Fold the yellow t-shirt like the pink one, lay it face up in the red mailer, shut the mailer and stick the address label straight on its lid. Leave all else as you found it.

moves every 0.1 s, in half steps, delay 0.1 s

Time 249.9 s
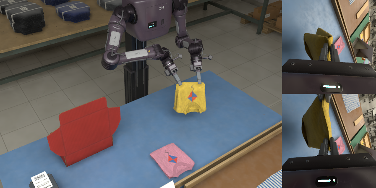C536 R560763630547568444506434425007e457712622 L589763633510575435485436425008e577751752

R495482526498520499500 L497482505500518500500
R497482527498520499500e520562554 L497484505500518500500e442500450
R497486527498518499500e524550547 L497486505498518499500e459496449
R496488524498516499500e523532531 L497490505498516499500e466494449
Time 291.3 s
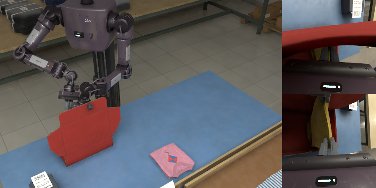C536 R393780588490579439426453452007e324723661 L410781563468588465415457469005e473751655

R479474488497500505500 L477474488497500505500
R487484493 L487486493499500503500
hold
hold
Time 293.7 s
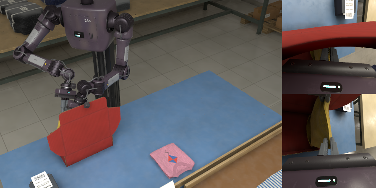C536 R389776585487577438427450453007e323723662 L406776560465586463417453470004e470750653

hold
hold
hold
hold
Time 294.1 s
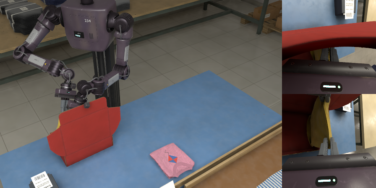C536 R389776585487577438427450453007e323723662 L406776560465586463417453470004e470750653

hold
R491498492 L492498494
R480500483 L481500485
R478500482 L478500482
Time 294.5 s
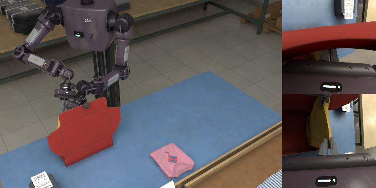C536 R388776584487577438427450453007e323723661 L404776559465586463417453470004e470750652

R480502483 L482502483
R484502488 L486502488
R489502491 L489502491
R492502494 L492502494
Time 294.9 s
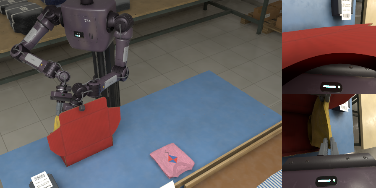C536 R383777580487577438427450453007e320720661 L400777555465586463417454470004e469749647

R495504497 L495504497
R500510500 L500510500
R501516502 L503516501e513498488
R503520501 L503522501
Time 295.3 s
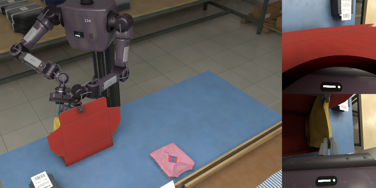C536 R382779579487577438427450453007e320718661 L399779554465586463417454470004e469748645

R503524501 L503524501
R503526503 L503526503
R502526506 L501524504
R503522503 L501522504
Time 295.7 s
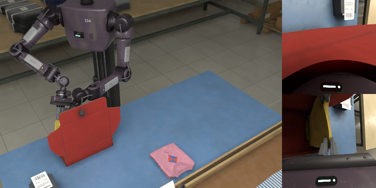C536 R383784579487577438427450453007e319717660 L399785554465586463417453470004e472748644

R503518503e503492489 L506520505
R506516505499500498500 L506516505500500500500
R508516506 L506516506
R509516508 L508516506499500498500
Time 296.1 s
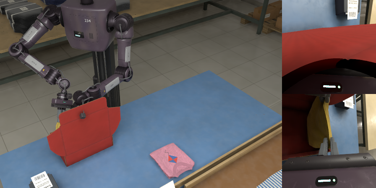C536 R383789579488577438427451453007e320716658 L400790554465586463417454470004e474748644

R509514508502500499500 L509514508501500497500
R509514508501500497500 L511514509
R512516511501500497500 L514516510501500497500
R517516514501500497500 L516516512501500497500
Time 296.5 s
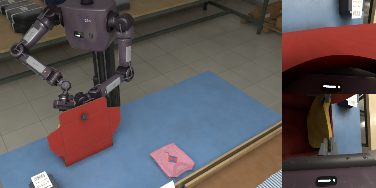C536 R385793581489578439426452452007e321717658 L402794556467587464416455470004e476749645

R519518515503500497500 L519516515501500497500
R522516516503500497500 L524516516501500497500
R525516520501500497500 L526516517501500497500
R527516521501500497500 L527516521501500497500
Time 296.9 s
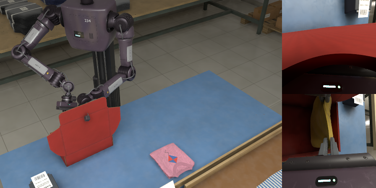C536 R390797584490580440425455451007e323719657 L406797559469588465415457469004e479749647

R527514521501500497500 L525512520501500497500
R517508514 L517508514
R506502505
hold
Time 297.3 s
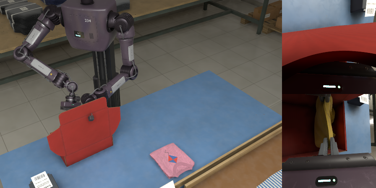C536 R394799587491580441425456451007e325721657 L411800562470589466414459469004e482750651

hold
hold
hold
hold
R511504509501500497500 L511504509501500497500
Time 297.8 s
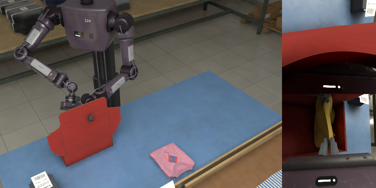C536 R394799587492580441425456451007e325721657 L410800562470589466414459469004e482750651

R520512517503500495500 L521512514503500495500
R524514518503500495500 L524514518505500494500
R524514518503500495500 L524514518505500494500
R522516518505500494500 L522514518503500495500
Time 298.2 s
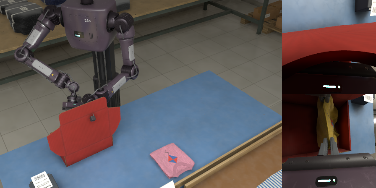C536 R398802589494581442424459450007e327722657 L414802564472591468413462468004e484750652

R522516516505500494500 L522516516503500495500
R522514516503500495500e511506495 L522516516505500494500
R522516518503500495500 L524516516505500494500
R522518516503500495500 L522516516503500495500
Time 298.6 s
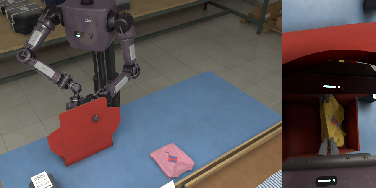C536 R403805592497583444422463449007e329725657 L419806567476592470412467467004e486750654

R522518516504500492500 L522516516502500493500
R522516518504500492500 L522518518504500492500
R520516519504500492500 L520518519506500492500
R520520517506498492500 L522518518506500492500
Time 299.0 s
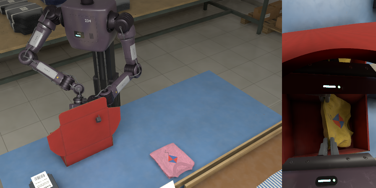C536 R408809596501585447420469449007e331727657 L424810571480594473410472466004e488750656

R520520517506500492500 L522520516505500490500
R522520516505500490500 L522520516505500490500
R522520516505500490500 L520520517506500492500
R520520517506500492500 L520520517506500492500
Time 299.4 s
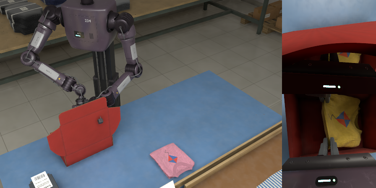C536 R412814599507587451418476447007e333729658 L429815574487596477409479465004e489750657

R517520516506500492500 L519520515505500490500
R515522514506500492500 L517522514505500490500
R515522514505500490500e508504500 L514522512506500492500
R514522512503500491500 L514522512506500492500
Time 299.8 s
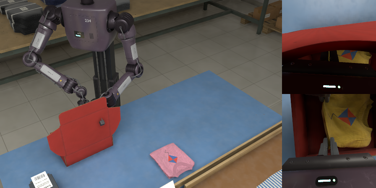C536 R416819602512588455417484446007e336732660 L433820577494598481407487464004e490750656

R514522512504500492500 L514524512505500490500
R514524512506500492500 L514524510505500490500
R512522511505500490500 L512522511506500492500
R505514509 L507512508
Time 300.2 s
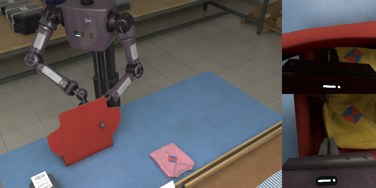C536 R420825604518589458416492446007e338733660 L436825579500599486407495464004e490749654

L501502504
hold
R501498502
hold
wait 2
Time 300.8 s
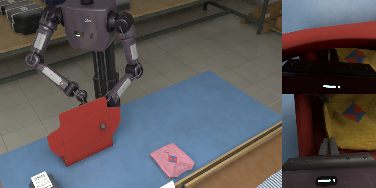C536 R420826605521589459416494446007e338734661 L437827580502599487407497464004e490749654

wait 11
R501500504502500499500 L501498504499500498510
R504500505502500499506 L504498505499500498509
R506498505 L506500505
R506498505499500498512 L506500505502500499516
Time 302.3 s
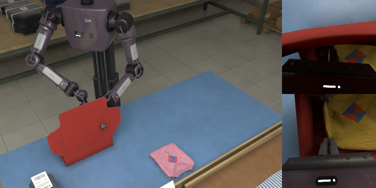C536 R421826605521589460416495446007e338734661 L437827580503599487407498464004e491749654

L504498505
R504500505500500500507 L504498505499500498514
R504500505502500499500 L504498505499500498500
R504498505 L504498505
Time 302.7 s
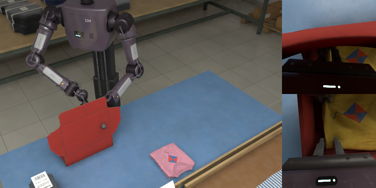C536 R422826606521589460416496446026e339734661 L438827581503599488407499464015e491749655

R503492503 L503492503
R501488504498500501500 L503486503
R501480504 L501478504499500503500
R501470504499500503500 L499472504
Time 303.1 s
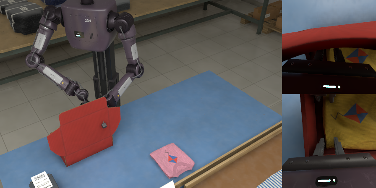C536 R423825607521589460416496446026e338734661 L439825581503599488407498464026e491749656

R499464504499500503500 L499466504499500503500
R499462504499500503500e490492495 L501462504
R501462504499500503500 L502460506498500501500
R503460503497500503500 L502460506499500503500
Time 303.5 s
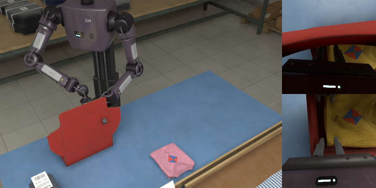C536 R423817607520589459416494446026e336733661 L439818582501599487407496464026e490750660

R502462508495500506500 L504464507497500505500e496502516
R500464515496500508500 L502464508494500506500
R500464519496500508500 L505462511494500508500
R501462523494500508500 L507460515495500510500
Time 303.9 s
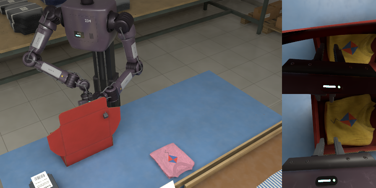C536 R423809609516589457417489446026e335732661 L440809583497599483407491464026e490750664

R501460529494500508500 L509460516496500508500
R500460534494500508500 L510460518496500508500
R499458538494500508500 L510460520494500508500
R500456542494500508500 L511458522494500508500
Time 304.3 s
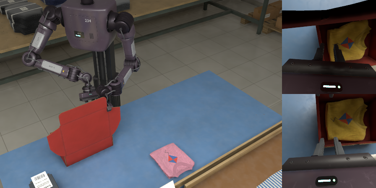C536 R423800615511588453418481446026e334732663 L442801586490598480408484465026e486750674

R502456546494500508500 L513454523494500508500
R501460544494500508500 L513458523494500506500
R498476528 L509474514497500503500
L504492505
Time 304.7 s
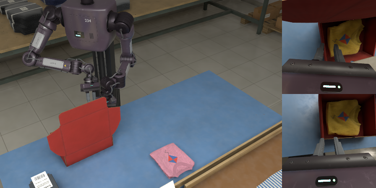C536 R423791624506586449419474447026e333733664 L445792591485596475409477466026e480749685

R500500500
hold
hold
hold
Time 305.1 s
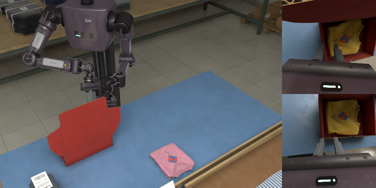C536 R423791624506586449419474447026e333733665 L445791591485596476409477466026e478749686

L499498504
hold
hold
hold
B500498502
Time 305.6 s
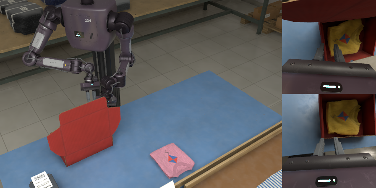C536 R423791624506586449419474447026e333733665 L445791591485596476409477466026e478749686

B501493510
R499498502 L499498504 B502486520
B504479531
R493500504500500500500 B505472540
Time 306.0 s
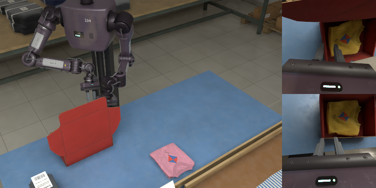C536 R423791625507586450421474445026e331733663 L446791592486596475410477463026e475749688

R494500501 B506465549
B507460557
B508456564
B509453569
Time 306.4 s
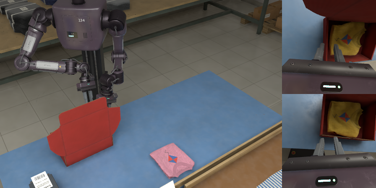C536 R418791626514586451430474434026e322733650 L446791597490596474416477450026e462749696

B510450573
B511448576
B511448577
B511448577
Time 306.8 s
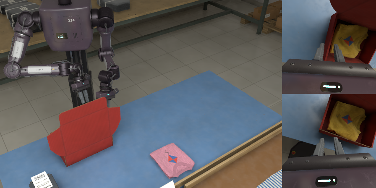C536 R413791627525586456446474420026e313734629 L446791605496596472430477433026e438749705

B511448576
B510450573
B509454567
B508457562
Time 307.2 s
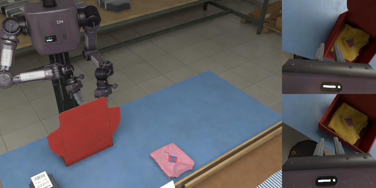C536 R406791626535586463467474409026e309734606 L443791613502596472447477418026e413749708

B507462556
B506468548
B504474538
B503480528
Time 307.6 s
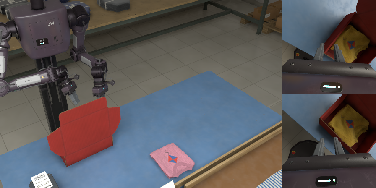C536 R401791625541586470483474405026e310733588 L440791618508596473463477410026e394749707

B502487519
B501494509
hold
hold
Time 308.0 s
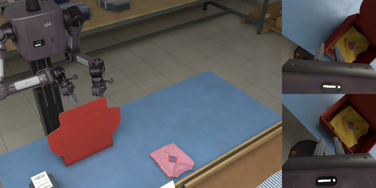C536 R399791624543586472489474404026e311734581 L439791620509596473468477408026e387749706

hold
hold
hold
R478496471503510495500 L504496501497506493500
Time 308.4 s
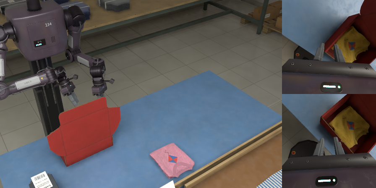C536 R400791625542586472489474404026e311733581 L440791620509596473468477408026e388749706

R461494443504518491500 L515494503495512490500
R454492434504522491500 L517492504494514487500
R456492436504522491500 L518492502494514487500
R456494436505522489500 L518492502494516487500
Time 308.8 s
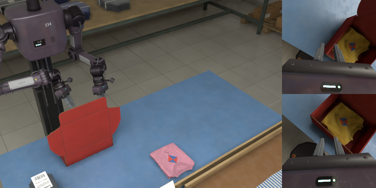C536 R393790614543585469477477405026e304725573 L442790620513594470460477411026e393748712

R456494436505522489500 L517492504494516487500
R455494437504522491500 L518492505494514487500
R453494436504522491500 L518492502494514487500
R454494434504522491500e454440482 L518492502494514487500
